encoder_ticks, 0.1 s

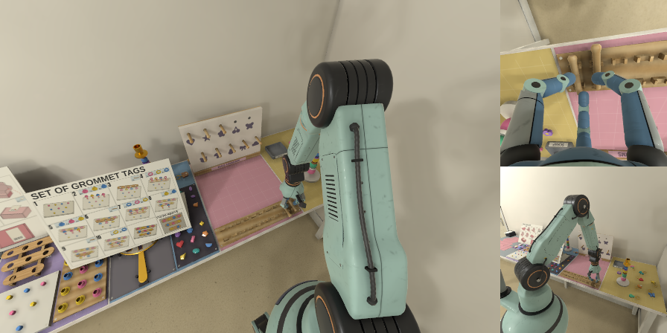R joints 21 36 120 -8 18 -66, 378 -172 849, -1 -8 -100, 61 79 -7, 29, tips 0 -22 146, 19 11 147, -19 11 147. Torso joints 310. Base. Head -25 47. Camera 42 177 1562, 62 -29 -73, -42 -91 0
2287,2462,3413,1956,2253,1302,29,0,-22,146,19,11,147,-19,11,147,310,0,0,2048,1764,2583

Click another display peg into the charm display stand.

2307,2441,3474,1809,2163,1541,28,0,-22,146,19,11,146,-19,11,147,310,0,0,2048,1764,2583
